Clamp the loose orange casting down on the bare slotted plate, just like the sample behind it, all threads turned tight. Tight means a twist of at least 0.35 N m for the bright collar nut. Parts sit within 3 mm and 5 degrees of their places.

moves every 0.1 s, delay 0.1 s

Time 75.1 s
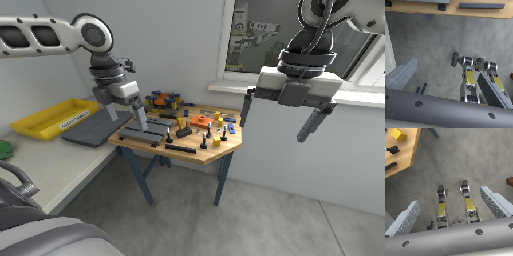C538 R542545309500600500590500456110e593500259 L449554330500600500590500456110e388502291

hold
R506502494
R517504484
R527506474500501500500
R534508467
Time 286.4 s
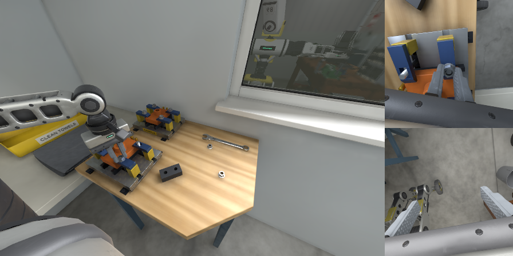C538 R616562236500600500587500450110e612535169 L435586323500600500417500444018e378528280

L500500500500555500500
L500500500500554499500e499501499
L500499500500554499500
L500499500500554500500
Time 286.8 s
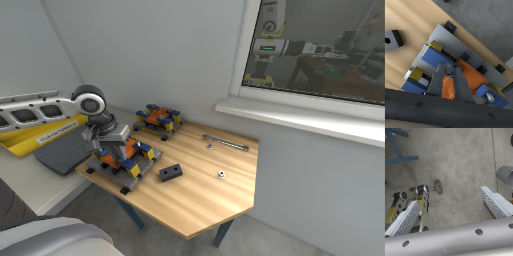C538 R616562236500600500587500450110e612534169 L435586323500600500402500522018e377528280

L500500500500551500500
L500500500500532500500
L500500500500512500500
hold
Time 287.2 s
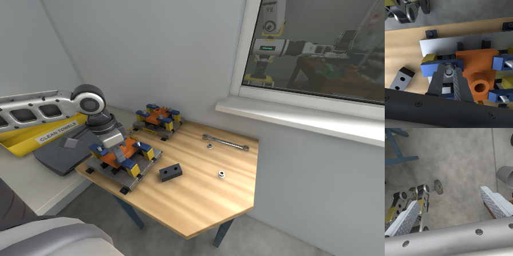C538 R616562236500600500587500450110e612534169 L435586323500600500431500572018e378528280

hold
L500500500500493500516
L500500500500483500500
L500500500500467500500
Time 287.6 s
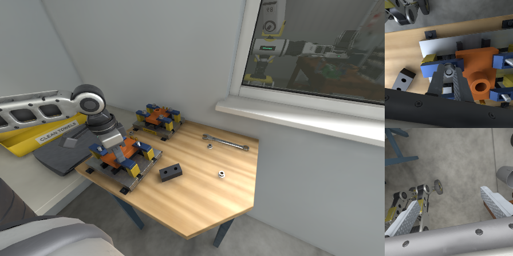C538 R616562236500600500587500450110e612534169 L435586323500600500426500567034e378528280

L500500500500453500500e499502500
L500500499500446500500
L500500500500444500500
L500500500500444500500
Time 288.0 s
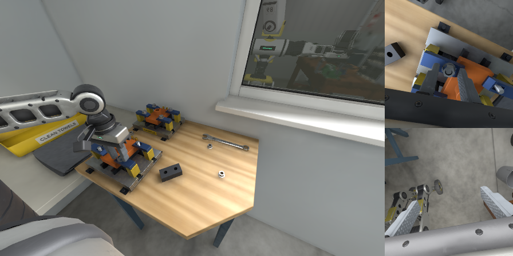C538 R616562236500600500587500450110e612534169 L435586323500600500400500505034e377528280

L500500500500444500500
L500500500500444500500
L500500500500444500500e499503501
L500500500500444500500
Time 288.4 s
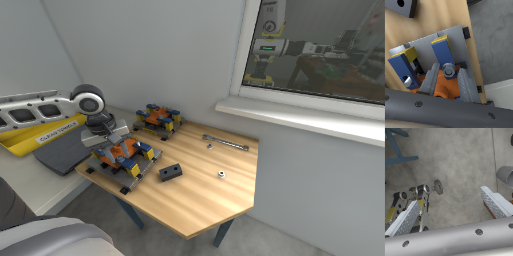C538 R616562236500600500586500450110e612534169 L435586323500600500429500429034e377528280

L500500500500444500500
L500501500499444500500
L500500500500444500500
L500500500500444500500
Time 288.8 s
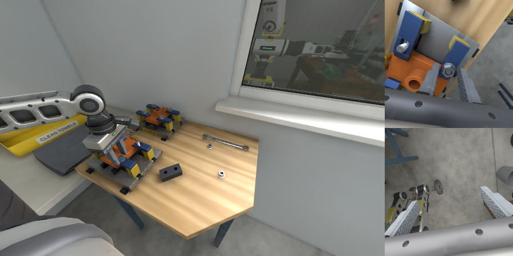C538 R616562236500600500587500450110e612534169 L435586323500600500505500400034e377528280

L500500500500444500500e499502500
L500500500500444500500
L500500500500444500500
L500500500500444500500
